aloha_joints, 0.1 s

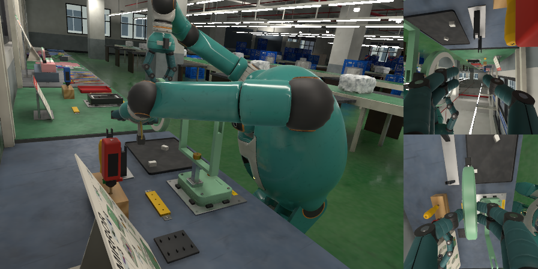R joints 132 41 -73 80 114 -103 -128, 464 -7 356, 2 -1 -100, -94 -34 -2, 16, tips 0 -18 144, 12 15 146, -12 15 146. L joints 97 84 -79 96 -17 49 11, 534 155 267, 13 -90 -42, 99 14 2, 40, tips 0 29 145, 12 -28 147, -12 -28 147. Torso joints 440. Base. Camera 499 920 483, -20 -93 -31, -98 18 9
[1.687, 1.471, -1.381, 1.680, -0.293, 0.856, 0.187, 0.32, 0.000, 0.029, 0.145, 0.012, -0.028, 0.147, -0.012, -0.028, 0.147, 2.299, 0.713, -1.273, 1.395, 1.991, -1.805, -2.230, 0.13, 0.000, -0.018, 0.144, 0.012, 0.015, 0.146, -0.012, 0.015, 0.146, 0.440, 0.000, 0.000, 0.000]

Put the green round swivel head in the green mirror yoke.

[1.699, 1.480, -1.378, 1.686, -0.296, 0.857, 0.196, 0.32, 0.000, 0.029, 0.145, 0.012, -0.028, 0.147, -0.012, -0.027, 0.147, 2.400, 0.610, -1.272, 1.356, 2.070, -1.804, -2.124, 0.01, 0.000, 0.005, 0.133, 0.012, -0.004, 0.138, -0.012, -0.004, 0.139, 0.437, 0.000, 0.000, 0.000]
